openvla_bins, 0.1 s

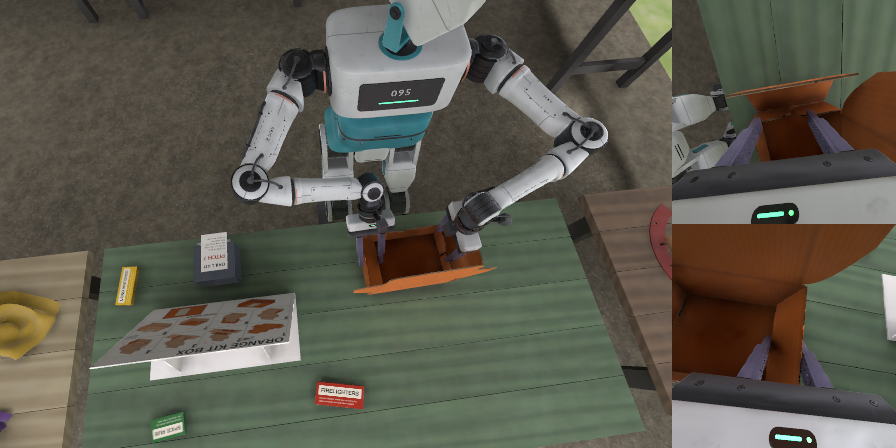R 106 111 1041, 7 80 60, -99 14 -7, 48. L 326 58 1014, -1 36 93, 14 93 -35, 84. Base. Camera 1053, 1 -35 -94

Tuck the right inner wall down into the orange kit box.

128 128 128 128 128 128 113 128 128 128 128 128 128 167 128 128 128
